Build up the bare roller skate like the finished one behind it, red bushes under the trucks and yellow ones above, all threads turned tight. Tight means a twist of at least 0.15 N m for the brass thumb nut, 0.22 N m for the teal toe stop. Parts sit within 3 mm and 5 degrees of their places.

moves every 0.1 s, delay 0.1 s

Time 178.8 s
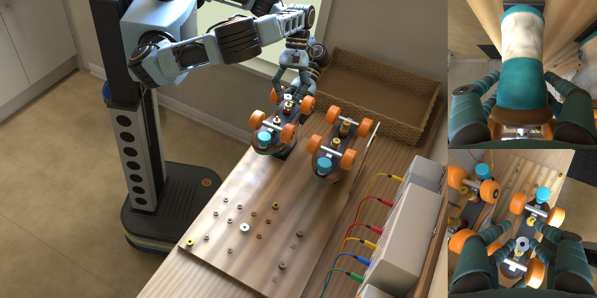C549 R550703487494584446400499509034t519475631i519525631m481519633r481481633e508638458 L558740504458557430586500449066t519541631i519459631m481458631r481542631e538696605

R502513506 Li501543487m501543487r502457488
R500507500 Li501543487m501543487r502457488
R499503499501500499500 Li501543487m501543487r502457488
Li501543487m501543487r502457488
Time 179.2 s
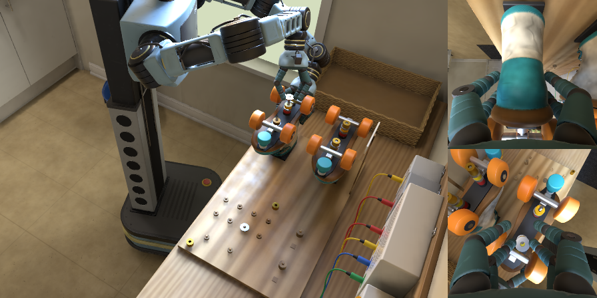C549 R552709492499584446400499500034t519475631i519525631m481519633r481481633e511640461 L558740504458557430586500449066t519541631i519459631m481458631r481542631e538696605

Li501543487m501543487r502457488
Li501543487m501543487r502457488
Li501543487m501543487r502457488
Li501543487m501543487r502457488
Li501543487m501543487r502457488
Li501543487m501543487r502457488
Li501543487m501543487r502457488
Li501543487m501543487r502457488
Li501543487m501543487r502457488
Li501543487m501543487r502457488
Li501543487m501543487r502457488
Li501543487m501543487r502457488
Li501543487m501543487r502457488
R498500499 Li501543487m501543487r502457488
Li501543487m501543487r502457488
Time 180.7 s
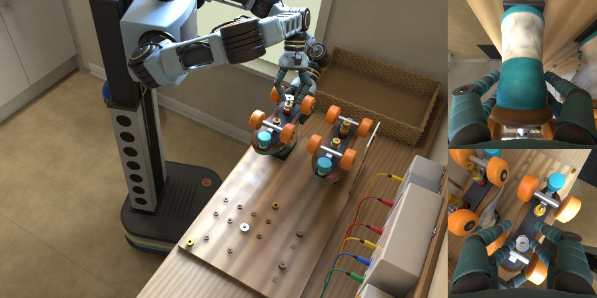C549 R552709492500585447400500501034t519475631i519525631m481519633r481481633e511640460 L558740504458557430586500449066t519541631i519459631m481458631r481542631e538696605

Li501543487m501543487r502457488
Li501543487m501543487r502457488
Li501543487m501543487r502457488
Li501543487m501543487r502457488
Li501543487m501543487r502457488
R499501499 Li501543487m501543487r502457488
R500503499 Li501543487m501543487r502457488
R500504499 Li501543487m501543487r502457488
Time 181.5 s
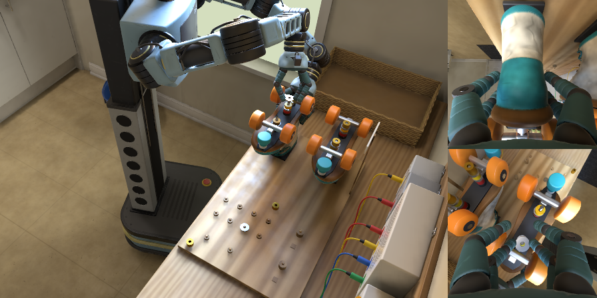C549 R552709491500585447400500500034t519475631i519525631m481519633r481481633e510640460 L558740504458557430586500449066t519541631i519459631m481458631r481542631e538696605

R499505500 Li501543487m501543487r502457488
R499505500 Li501543487m501543487r502457488
R499504500 Li501543487m501543487r502457488
R499503500 Li501543487m501543487r502457488
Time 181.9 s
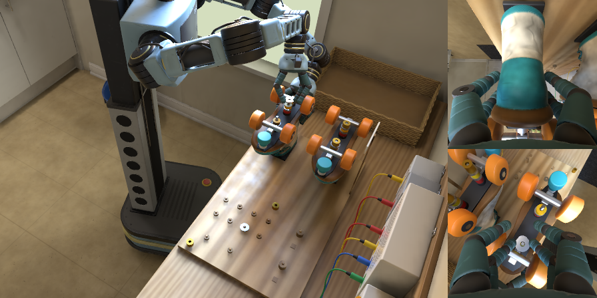C549 R553711491500585447400500501034t519475631i519525631m481519633r481481633e511641460 L558740504458557430586500449066t519541631i519459631m481458631r481542631e538696605

Li501543487m501543487r502457488
Li501543487m501543487r502457488
Li501543487m501543487r502457488
Li501543487m501543487r502457488
Li501543487m501543487r502457488
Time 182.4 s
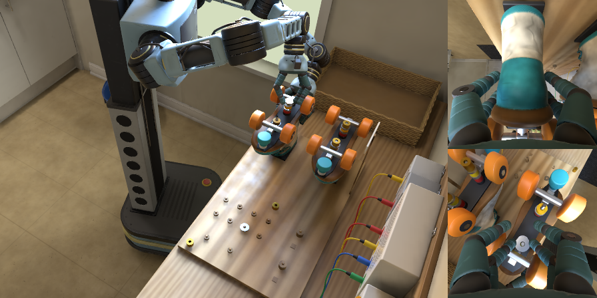C549 R553712491500585447400500500034t519475631i519525631m481519633r481482633e511641460 L558740504458557430586500449066t519541631i519459631m481458631r481542631e538696605

Li501543487m501543487r502457488
R499503500 Li501543487m501543487r502457488
R499507500 Li501543487m501543487r502457488
R498508500 Li501543487m501543487r502457488
R498507499 Li501543487m501543487r502457488
Li501543487m501543487r502457488
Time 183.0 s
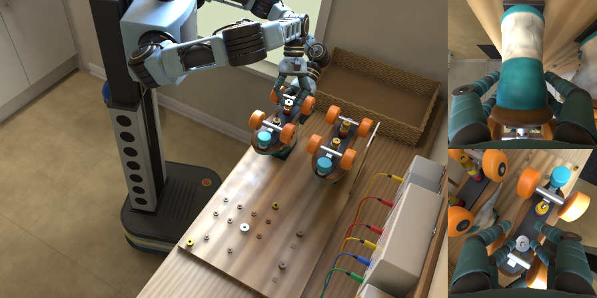C549 R553714491500585447400500501034t519475631i519525631m481519633r481482633e512642461 L558740504458557430586500449066t519541631i519459631m481458631r481542631e538696605

Li501543487m501543487r502457488
R499500500 Li501543487m501543487r502457488
Li501543487m501543487r502457488
Li501543487m501543487r502457488
Li501543487m501543487r502457488
Rm500497499r500503499 Li501543487m501543487r502457488
Rm500501500r500501500 Li501543487m501543487r502457488
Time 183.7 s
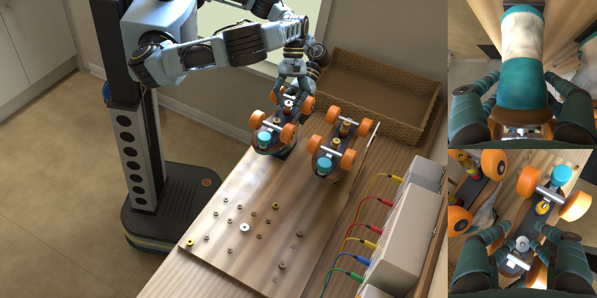C549 R553715491500585447400500501034t519475631i519525631m481519633r481482633e512643460 L558740504458557430586500449066t519541631i519459631m481458631r481542631e538696605

Rt500498500i500502500m500502500r500498500 Li501543487m501543487r502457488
Rt500499500i500501500m500502500r500497500 Li501543487m501543487r502457488
Rt500502500i500499500 Li501543487m501543487r502457488
Ri500498500m500503499r500497499 Li501543487m501543487r502457488
Rt500502500m500506498r500494498 Li501543487m501543487r502457488
Rm500504498r500496498 Li501543487m501543487r502457488
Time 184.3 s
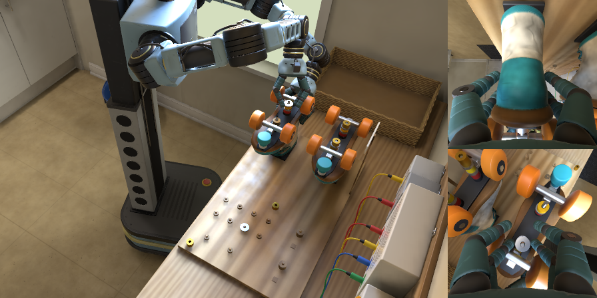C549 R553715491500585447400500501032t519476631i519525631m481523633r481478633e512643460 L558740504458557430586500449066t519541631i519459631m481458631r481542631e538696605

R499497500m500501499r500498499 Li501543487m501543487r502457488
R499493500r500500499 Li501543487m501543487r502457488
R498485496t500499500 Li501543487m501543487r502457488
R495474490 Li501543487m501543487r502457488
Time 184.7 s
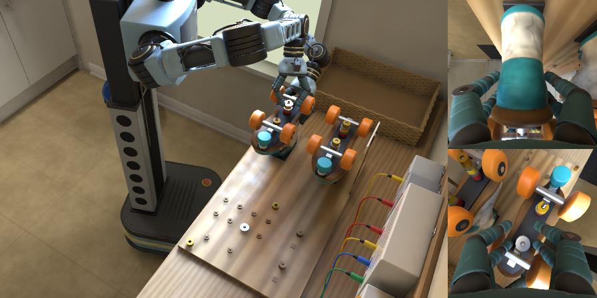C549 R553713491500585447400500500032t519477631i519524631m481525632r481475631e512642460 L558740504458557430586500449066t519541631i519459631m481458631r481542631e538696605

R488471475r500501500 Li501543487m501543487r502457488
R480474456 Li501543487m501543487r502457488
R473484439e465488448 Li501543487m501543487r502457488
R469493429 Li501543487m501543487r502457488
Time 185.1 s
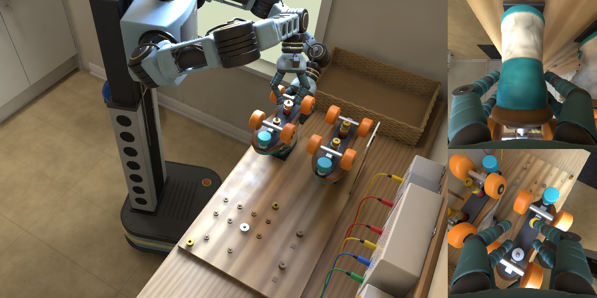C549 R549705482500585447400500500032t519476631i519524631m481525632r481476631e507638453 L558740504458557430586500449066t519541631i519459631m481458631r481542631e538696605

R468501427 Li501543487m501543487r502457488
R468507427499501501500 Li501543487m501543487r502457488
R468513428 Li501543487m501543487r502457488
R468519429e450522452 Li501543487m501543487r502457488
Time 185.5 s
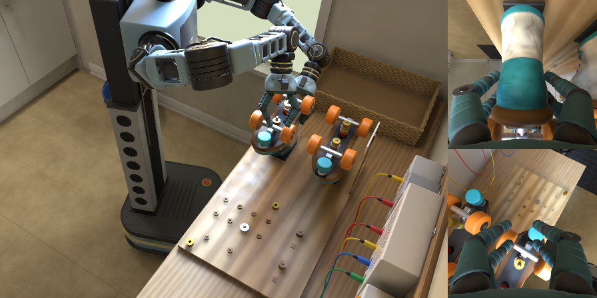C549 R540705460500585448400500500032t519476631i519524631m481525632r481476631e491638433 L558740504458557430586500449066t519541631i519459631m481458631r481542631e538697605

R469526432e449531455 Li501543487m501543487r502457488
R470533435e450546458 Li501543487m501543487r502457488
R472541440e452561463 Li501543487m501543487r502457488
R474549444e453565471 Li501543487m501543487r502457488
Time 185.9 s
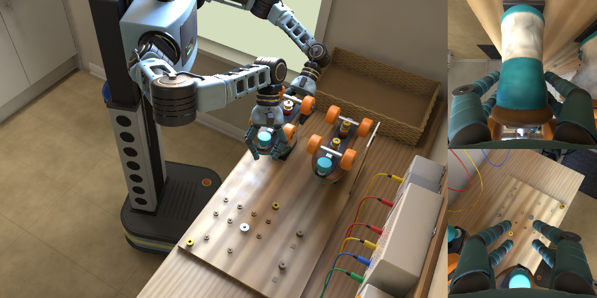C549 R530712437500585448400500501032t519476631i519524631m481525632r481476631e474648417 L558740504458557430586500449066t519541631i519459631m481458631r481542631e538697605

R477557450e460557482 Li501543487m501543487r502457488
R480563458e467544489 Li501543487m501543487r502457488
R484566467e480532495 Li501543487m501543487r502457488
R488567477e493523499 Li501543487m501543487r502457488e500502499
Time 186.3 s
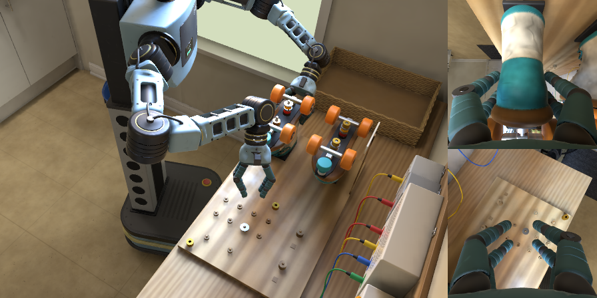C549 R522733418499585448400499501032t519476631i519524631m481525632r481476631e459667409 L558740504458557430586500449066t519541631i519459631m481458631r481542631e538697605

R492561486 Li501543487m501543487r502457488
R494551493 Li501543487m501543487r502457488
R497536498 Li501543487m501543487r502457488
Li501543487m501543487r502457488
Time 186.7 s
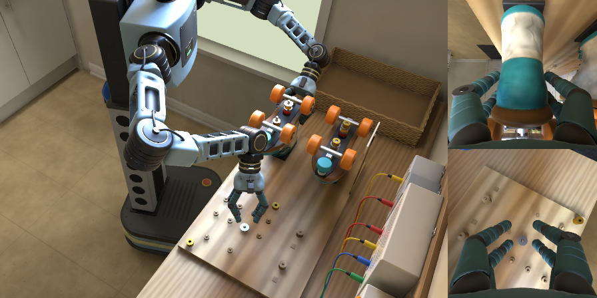C549 R519753413499585447400499501032t519476631i519524631m481525632r481476631e458674409 L558740504458557430586500449066t519541631i519459631m481458631r481542631e538697605

R498507501 Li501543487m501543487r502457488
Li501543487m501543487r502457488
Li501543487m501543487r502457488
Li501543487m501543487r502457488
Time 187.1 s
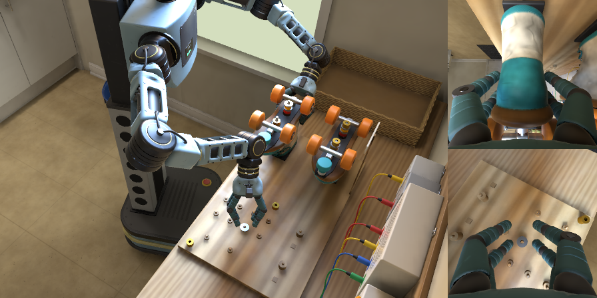C549 R519756413499585447400500501032t519476631i519524631m481525632r481476631e460675409 L558740504458557430586500449066t519541631i519459631m481458631r481542631e538697605

Li501543487m501543487r502457488
Li501543487m501543487r502457488
Li501543487m501543487r502457488
Li501543487m501543487r502457488
Li501543487m501543487r502457488
Li501543487m501543487r502457488
Li501543487m501543487r502457488
Li501543487m501543487r502457488
R500499501 Li501543487m501543487r502457488
R500499502 Li501543487m501543487r502457488
Li501543487m501543487r502457488
Li501543487m501543487r502457488
Li501543487m501543487r502457488
Li501543487m501543487r502457488
Li501543487m501543487r502457488
R500500501t500499500i500501500r500499500 Li501543487m501543487r502457488
R499509501500501500500 Li501543487m501543487r502457488
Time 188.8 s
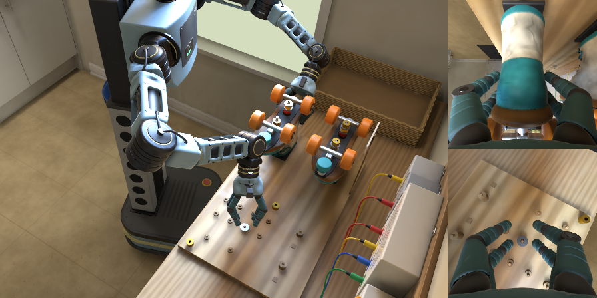C549 R519756413499585447400500501032t519476631i519524631m481525632r481476631e460675409 L558740504458557430586500449066t519541631i519459631m481458631r481542631e538697605

R499520501 Li501543487m501543487r502457488
R499527501 Li501543487m501543487r502457488
R499528501e512511503 Li501543487m501543487r502457488
R499522501 Li501543487m501543487r502457488
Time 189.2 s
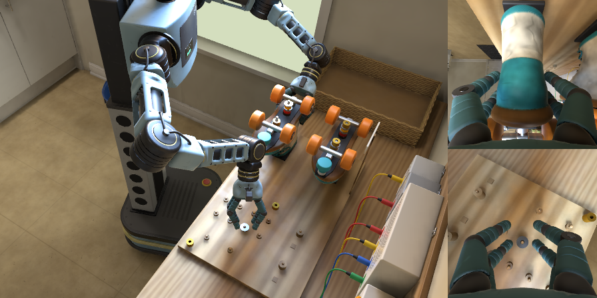C549 R519762413498585447400499502034t519475631i519525631m481525632r481475631e463676409 L558740504458557430586500449066t519541631i519459631m481458631r481542631e538697605

R499516502 Li501543487m501543487r502457488
R499509501 Li501543487m501543487r502457488
Li501543487m501543487r502457488
Li501543487m501543487r502457488
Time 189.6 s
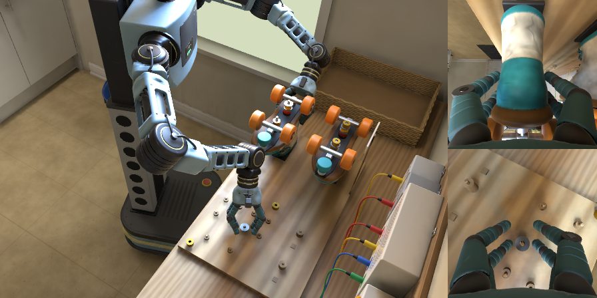C549 R519768413498585447400499502034t519475631i519525631m481525632r481475631e466678410 L558740504458557430586500449066t519541631i519459631m481458631r481542631e538697605

Li501543487m501543487r502457488
Li501543487m501543487r502457488
Li501543487m501543487r502457488
Rm500497501r500503501 Li501543487m501543487r502457488
Li501543487m501543487r502457488
Rm500497501r500503501 Li501543487m501543487r502457488
Rm500496500r500503501 Li501543487m501543487r502457488
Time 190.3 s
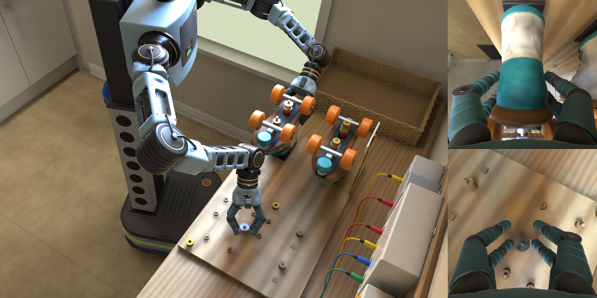C549 R519769413499585447400500502034t519475631i519525631m481523632r481477632e466679410 L558740504458557430586500449066t519541631i519459631m481458631r481542631e538697605

Rm500495500r500504500 Li501543487m501543487r502457488
Rm500495500r500505500 Li501543487m501543487r502457488
Rm500495500r500505500 Li501543487m501543487r502457488
Rm500495500 Li501543487m501543487r502457488
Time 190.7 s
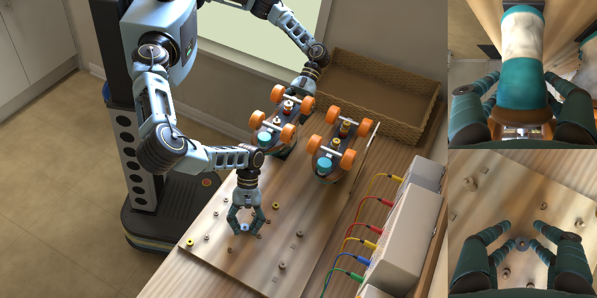C549 R519769413499585447400500502034t519475631i519525631m481519633r481480633e466679410 L558740504458557430586500449066t519541631i519459631m481458631r481542631e538697605

Rm500494499r500505500 Li501543487m501543487r502457488
Rr500506499 Li501543487m501543487r502457488
Li501543487m501543487r502457488
Li501543487m501543487r502457488
Li501543487m501543487r502457488
Li501543487m501543487r502457488
R499498501 Li501543487m501543487r502457488
R499495501 Li501543487m501543487r502457488
R500489501 Li501543487m501543487r502457488
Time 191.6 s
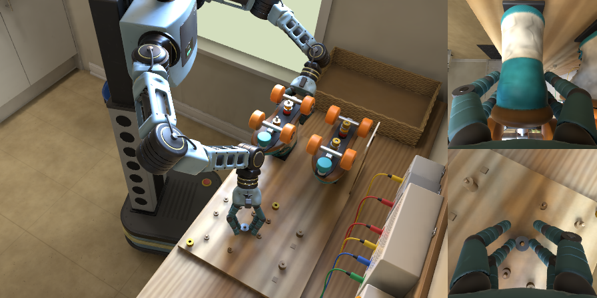C549 R519769413499585447400500502034t519475631i519525631m481518633r481481634e466678410 L558740504458557430586500449066t519541631i519459631m481458631r481542631e538697605

R500475502500501500500 Li501543487m501543487r502457488
R500460503500502500500 Li501543487m501543487r502457488
R502443508500505500500 Li501543487m501543487r502457488
R504432514500507500500 Li501543487m501543487r502457488
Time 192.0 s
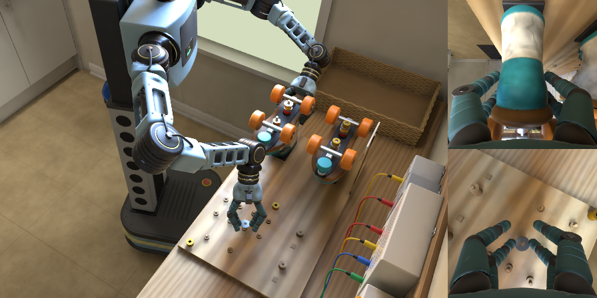C549 R519762413498585447400500503034t519475631i519525631m481518633r481481634e462677409 L558740504458557430586500449066t519541631i519459631m481458631r481542631e538697605

R508428523500510500500 Li501543487m501543487r502457488
R510429531500512500500 Li501543487m501543487r502457488
R513433539499513501500 Li501543487m501543487r502457488
R515436545499514501500e543479510 Li501543487m501543487r502457488
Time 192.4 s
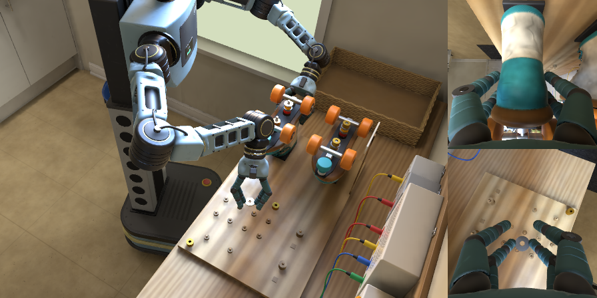C549 R522739419494585448401501513034t519475631i519525631m481518633r481481634e462673409 L558740504458557430586500449066t519541631i519459631m481458631r481542631e538697605

R517441550500514501500e551471517 Li501543487m501543487r502457488
R518445555500514501500e553459524 Li501543487m501543487r502457488
R519450559500514501500e555450534 Li501543487m501543487r502457488
R520454562500514501500e552441544 Li501543487m501543487r502457488
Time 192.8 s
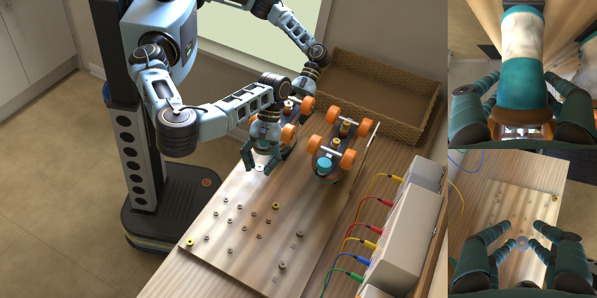C549 R527719435486585450404500528034t519475631i519525631m481518633r481481634e477664414 L558740504458557430586500449066t519541631i519459631m481458631r481542631e538697605

R522460566500514500500e547439554 Li501543487m501543487r502457488
R522468568500513500500e542442562 Li501543487m501543487r502457488
R522481568500512500500e540461563 Li501543487m501543487r502457488
R521494563500510500500e537481556 Li501543487m501543487r502457488
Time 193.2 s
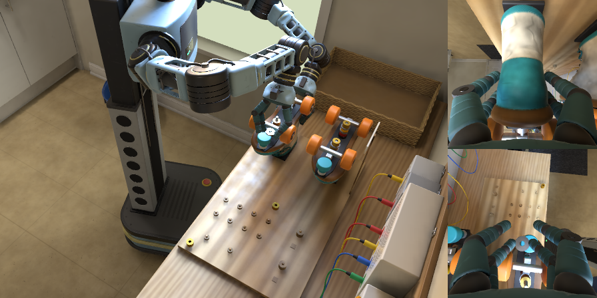C549 R533707453478585452409500541034t519475631i519525631m481518633r481481634e493645430 L558740504458557430586500449066t519541631i519459631m481458631r481542631e538697605

R515508546500507499500 Li501543487m501543487r502457488
R508517528501504499500 Li501543487m501543487r502457488
R502517512 Li501543487m501543487r502457488
R500513504 Li501543487m501543487r502457488
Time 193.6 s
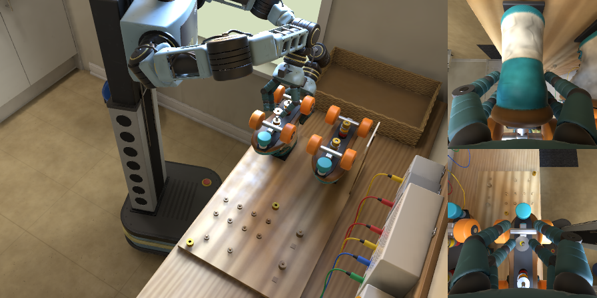C549 R540706473473584454414500550034t519475631i519525631m481518633r481481634e503640445 L558740504458557430586500449066t519541631i519459631m481458631r481542631e538697605

Li501543487m501543487r502457488
R499503500 Li501543487m501543487r502457488
Li501543487m501543487r502457488
Li501543487m501543487r502457488
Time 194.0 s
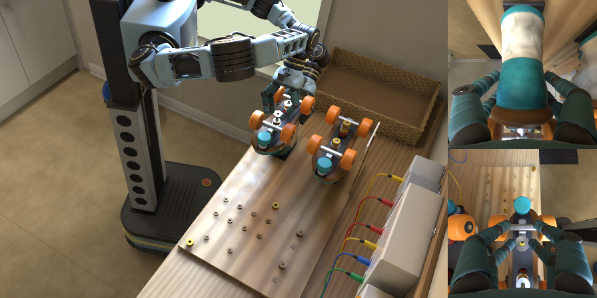C549 R541709474473585455414500551034t519475631i519525631m481518633r481481634e505642445 L558740504458557430586500449066t519541631i519459631m481458631r481542631e538697605

Li501543487m501543487r502457488
Li501543487m501543487r502457488
Li501543487m501543487r502457488
Li501543487m501543487r502457488
Li501543487m501543487r502457488
Li501543487m501543487r502457488
Li501543487m501543487r502457488
Li501543487m501543487r502457488
Li501543487m501543487r502457488
Li501543487m501543487r502457488
Li501543487m501543487r502457488
Li501543487m501543487r502457488
Li501543487m501543487r502457488
R498500499 Li501543487m501543487r502457488
Li501543487m501543487r502457488
Li501543487m501543487r502457488
Li501543487m501543487r502457488
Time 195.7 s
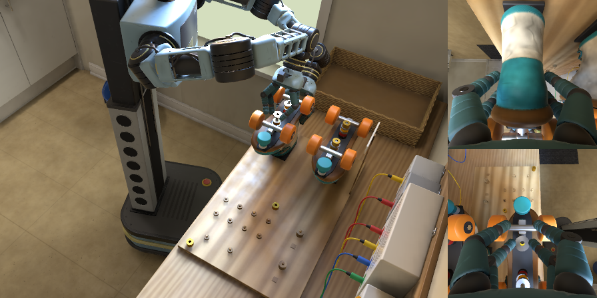C549 R540709474473585455414500551034t519475631i519525631m481518633r481481634e504642445 L558740504458557430586500449066t519541631i519459631m481458631r481542631e538697605

Li501543487m501543487r502457488
R499499501 Li501543487m501543487r502457488
R499500501 Li501543487m501543487r502457488
R498502501 Li501543487m501543487r502457488
R498504500 Li501543487m501543487r502457488
R498505500 Li501543487m501543487r502457488
R499505500 Li501543487m501543487r502457488
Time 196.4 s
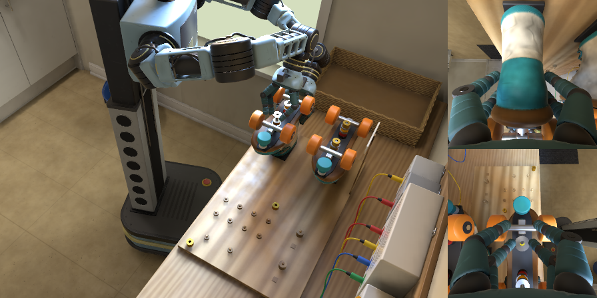C549 R540710474473585455414500551034t519475631i519525631m481518633r481481634e505642445 L558740504458557430586500449066t519541631i519459631m481458631r481542631e538697605

R499505500 Li501543487m501543487r502457488
Li501543487m501543487r502457488
Li501543487m501543487r502457488
Li501543487m501543487r502457488
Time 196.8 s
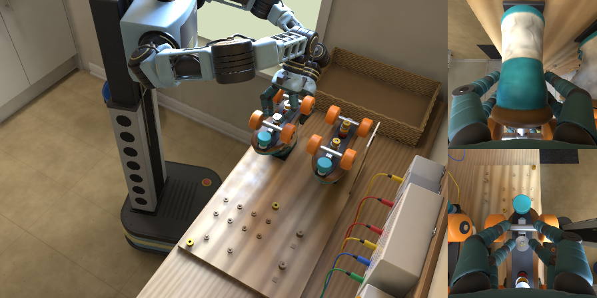C549 R540712474473585455414500551034t519475631i519525631m481518633r481481634e505643445 L558740504458557430586500449066t519541631i519459631m481458631r481542631e538697605

Li501543487m501543487r502457488
Li501543487m501543487r502457488
Li501543487m501543487r502457488
R499500500 Li501543487m501543487r502457488
R499504500 Li501543487m501543487r502457488
R499507500 Li501543487m501543487r502457488
R499508500 Li501543487m501543487r502457488
R499506501 Li501543487m501543487r502457488
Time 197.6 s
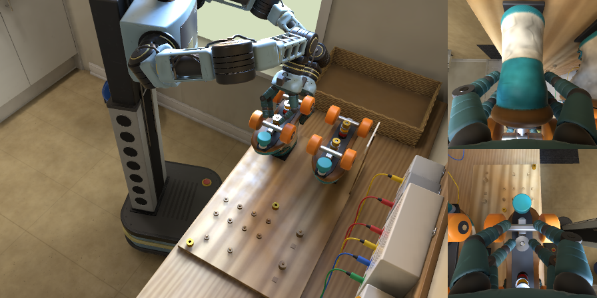C549 R540713474473585455414500551034t519475631i519525631m481518633r481481634e505643445 L558740504458557430586500449066t519541631i519459631m481458631r481542631e538697605

Li501543487m501543487r502457488
Li501543487m501543487r502457488
R498500500 Li501543487m501543487r502457488
Li501543487m501543487r502457488
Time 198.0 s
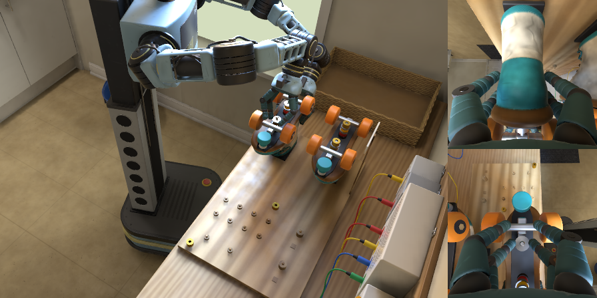C549 R540715474473585455414500551034t519475631i519525631m481518633r481481634e506644445 L558740504458557430586500449066t519541631i519459631m481458631r481542631e538697605

Li501543487m501543487r502457488
R499500500 Li501543487m501543487r502457488
Rm500497499r500503499 Li501543487m501543487r502457488
Rm500499500r500499500 Li501543487m501543487r502457488
Rt500498500i500502500m500502500r500498500 Li501543487m501543487r502457488
Rt500499500i500501500m500503500r500498500 Li501543487m501543487r502457488
Rt500502500i500499500 Li501543487m501543487r502457488
Ri500498500m500503499r500497499 Li501543487m501543487r502457488
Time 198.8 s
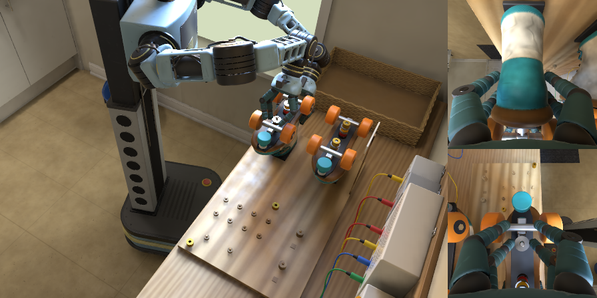C549 R540715474473585455414500551036t519474631i519526631m481521633r481479634e506644445 L558740504458557430586500449066t519541631i519459631m481458631r481542631e538697605

Rm500506498r500494498 Li501543487m501543487r502457488
Rm500504498r500496498 Li501543487m501543487r502457488
R499497500r500499498 Li501543487m501543487r502457488
R499494500m500500499r500501499 Li501543487m501543487r502457488
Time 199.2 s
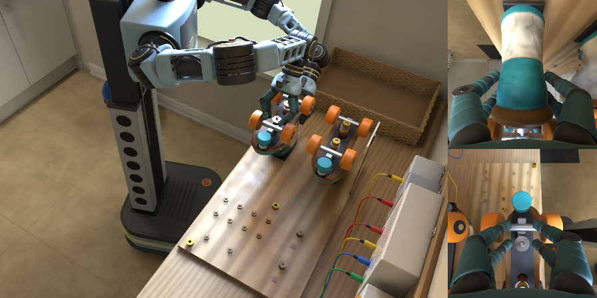C549 R540715474473585455414500551032t519476631i519524631m481525632r481474632e506644445 L558740504458557430586500449066t519541631i519459631m481458631r481542631e538697605

R499488500 Li501543487m501543487r502457488
R499482500m500499500 Li501543487m501543487r502457488
R499479500 Li501543487m501543487r502457488
R499480500 Li501543487m501543487r502457488
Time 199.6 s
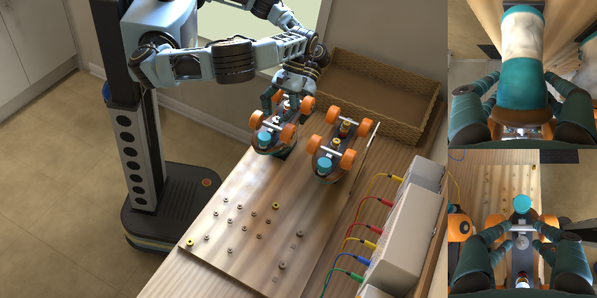C549 R540711474473585455414500551032t519476631i519524631m481525631r481475631e505643445 L558740504458557430586500449066t519541631i519459631m481458631r481542631e538697605

R498485500 Li501543487m501543487r502457488
Li501543487m501543487r502457488
Li501543487m501543487r502457488
R499499501 Li501543487m501543487r502457488
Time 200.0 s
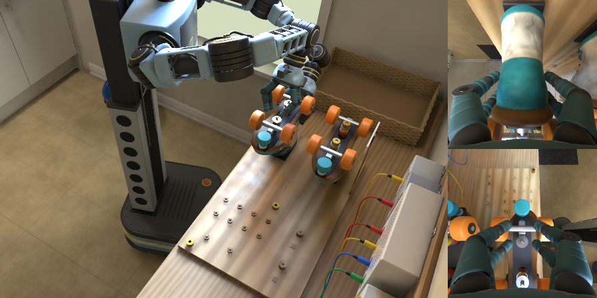C549 R540706474473585455414500551032t519476631i519524631m481524631r481475631e504641444 L558740504458557430586500449066t519541631i519459631m481458631r481542631e538697605

Li501543487m501543487r502457488
Li501543487m501543487r502457488
Li501543487m501543487r502457488
Rt500494502i500506502m500506502r500495502 Li501543487m501543487r502457488
Rt500480503i500520503m500519503r500481503 Li501543487m501543487r502457488
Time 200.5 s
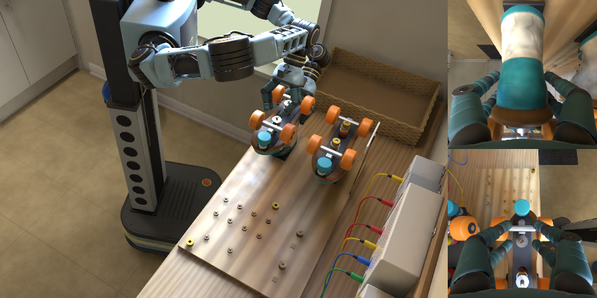C549 R540706474473585455414500551032t519476631i519524631m481525631r481475631e504641445 L558740504458557430586500449066t519541631i519459631m481458631r481542631e538697605

Rt500468502i500533502m500533502r500467502 Li501543487m501543487r502457488
Rt500468499i500535498m500535498r500465498 Li501543487m501543487r502457488
Rt500477497i500526497m500526497r500475497 Li501543487m501543487r502457488
Ri500514497m500514497 Li501543487m501543487r502457488
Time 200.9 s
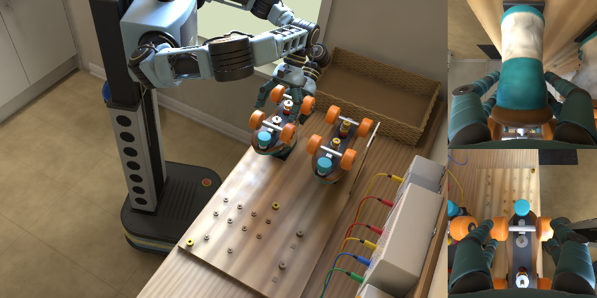C549 R540706474473585455414500551090t519446634i519552634m481552634r481448634e504641445 L558740504458557430586500449066t519541631i519459631m481458631r481542631e538697605

Rr500494498 Li501543487m501543487r502457488
Rm500502499 Li501543487m501543487r502457488
Rt500505499i500495499m500495499r500505499 Li501543487m501543487r502457488
Rt500511500i500489500m500488500r500512500 Li501543487m501543487r502457488
Rt500511500i500488500r500512500 Li501543487m501543487r502457488
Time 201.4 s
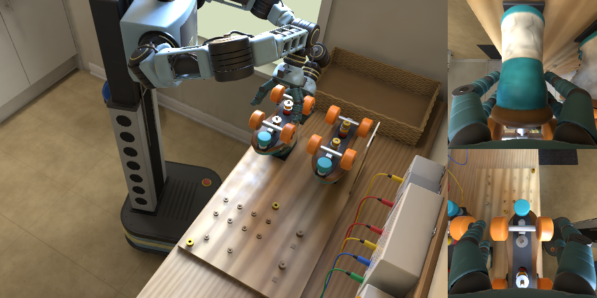C549 R540706474473585455414500551112t519436631i519565631m481565632r481435631e504641445 L558740504458557430586500449066t519541631i519459631m481458631r481542631e538697605

Rt500512500i500488500m500489500r500511500 Li501543487m501543487r502457488
Rt500511500i500489500m500490500r500511500 Li501543487m501543487r502457488
Rt500511495i500489496m500490499r500511496 Li501543487m501543487r502457488
Rt500512488i500489491m500490494r500511491 Li501543487m501543487r502457488
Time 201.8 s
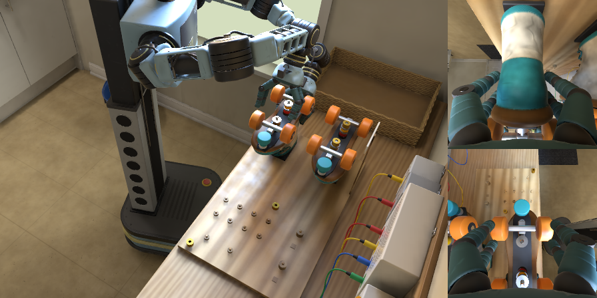C549 R540706474473585455414500551083t519451631i519550631m481551632r481450631e504641445 L558740504458557430586500449066t519541631i519459631m481458631r481542631e538697605

Rt500516482i500485484m500489487r500515484 Li501543487m501543487r502457488
Rt500514485i500485484m500484482r500515484 Li501543487m501543487r502457488
Rt500510490i500488487m500486485r500512487 Li501543487m501543487r502457488
Rt500509495i500491491m500489489r500509491 Li501543487m501543487r502457488
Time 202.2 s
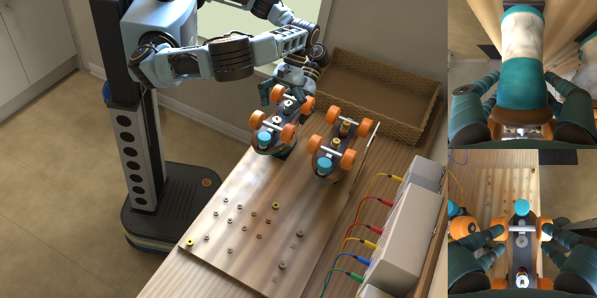C549 R540706474473585455414500551052t518468617i519536621m481539624r481464621e504641445 L558740504458557430586500449066t519541631i519459631m481458631r481542631e538697605

Rt500508497i500492495m500491493r500508495 Li501543487m501543487r502457488
Rt500502498i500492497m500492496r500508497 Li501543487m501543487r502457488
Rt500503499i500497499m500496498r500503499 Li501543487m501543487r502457488
Ri500496499m500496499r500504499 Li501543487m501543487r502457488
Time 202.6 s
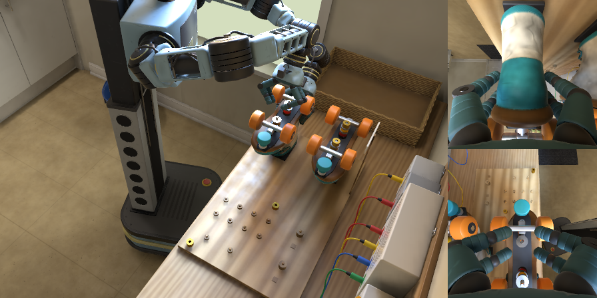C549 R540706474473585455414500551028t519479609i519523610m481523610r481477610e504641445 L558740504458557430586500449066t519541631i519459631m481458631r481542631e538697605

Rt500503499i500497498m500497498r500503498 Li501543487m501543487r502457488
Rt500501500i500499500m500499500r500501500 Li501543487m501543487r502457488
Rt500503499i500496498m500495498r500504498 Li501543487m501543487r502457488
Rt500500501i500500501m500499501r500500501 Li501543487m501543487r502457488
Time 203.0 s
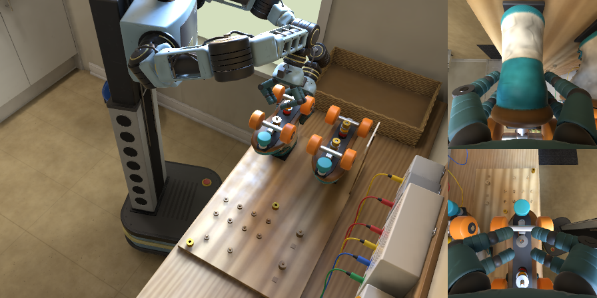C549 R540706474473585455414500551022t519481609i519519608m481520609r481481608e504641445 L558740504458557430586500449066t519541631i519459631m481458631r481542631e538697605

Li501543487m501543487r502457488
Li501543487m501543487r502457488
Li501543487m501543487r502457488
Li501543487m501543487r502457488
Rm500497502r500503502 Li501543487m501543487r502457488
Li501543487m501543487r502457488
Li501543487m501543487r502457488
Rm500497502r500503502 Li501543487m501543487r502457488
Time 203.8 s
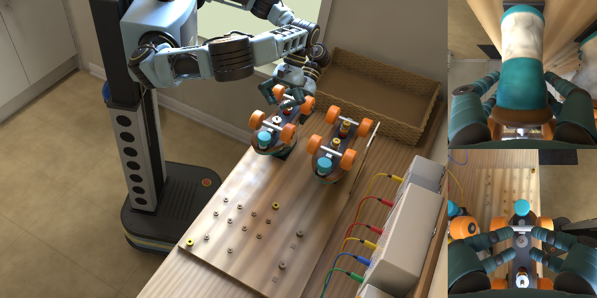C549 R540706474473585455414500551022t519481609i519519609m481517611r481483611e504641445 L558740504458557430586500449066t519541631i519459631m481458631r481542631e538697605

Rm500497502r500503502 Li501543487m501543487r502457488
Li501543487m501543487r502457488
Rm500497502r500503502 Li501543487m501543487r502457488
Rm500497502r500503502 Li501543487m501543487r502457488
Li501543487m501543487r502457488
